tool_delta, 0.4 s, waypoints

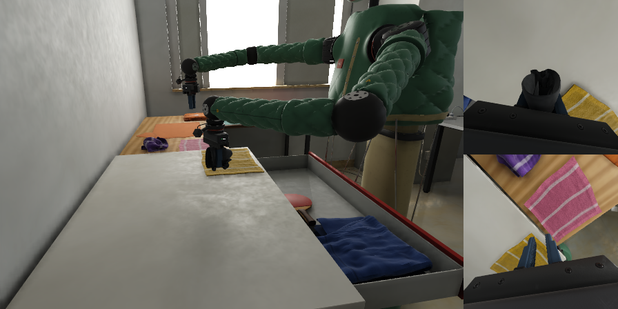R -220 230 1535, 0 100 0, 32 0 95, 20. L -65 364 994, -1 100 0, -56 0 83, 28. Base. Camera 1285, -1 32 95, 100 2 0

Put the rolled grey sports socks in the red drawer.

R500500500500500500500 L376413512500499515499 B500500500
